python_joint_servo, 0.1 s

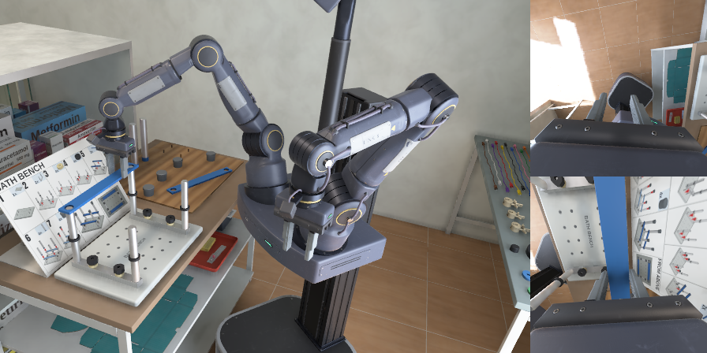R joints -11 34 -33 85 -2 60 -56, 505 -340 951, 0 0 -100, 64 -77 0, 37. L joints -15 -12 -21 113 -25 77 25, 296 339 1063, 0 0 -100, 43 -90 0, 42. Torso joints 501. Base. Camera 765 898 1618, -48 -74 -47, -86 51 8
right.servo_j([-0.193, 0.585, -0.581, 1.478, -0.035, 1.055, -0.970])
right.gripper.move(0.037)
left.servo_j([-0.254, -0.216, -0.374, 1.975, -0.440, 1.346, 0.430])
left.gripper.move(0.042)
torso.move(0.501)
base.move(0.000, 0.000, 0.000)

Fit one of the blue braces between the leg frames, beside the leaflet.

right.servo_j([-0.186, 0.593, -0.578, 1.486, -0.031, 1.037, -0.973])
right.gripper.move(0.000)
